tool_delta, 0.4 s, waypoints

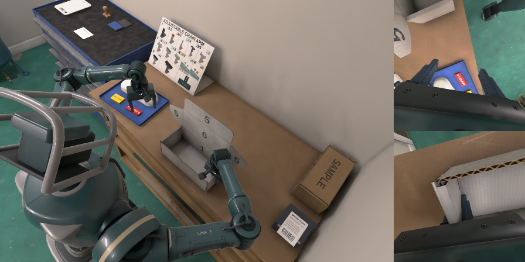R 139 1018 479, 0 100 0, -73 0 69, 9. L -198 838 747, -1 100 0, -96 -1 -27, 89. Base. Camera 1845, 4 80 59, 100 -5 0

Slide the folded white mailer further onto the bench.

R466526500500500501495 L394495499500500456521 B500500500
